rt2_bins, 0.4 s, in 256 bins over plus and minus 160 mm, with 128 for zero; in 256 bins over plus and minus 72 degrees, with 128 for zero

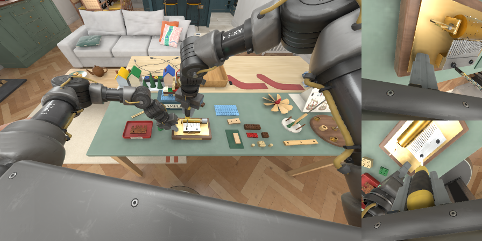R 490 43 219, 1 0 -100, -32 -95 0, 29. L 486 105 54, 8 -48 -88, 15 -86 48, 0. Base. Head 10 54. Camera 120 13 668, 57 10 -81, 17 -98 0

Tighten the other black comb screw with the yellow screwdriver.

0 129 128 122 128 128 121 255 128 128 128 128 128 128 254 128 128 128 128 128
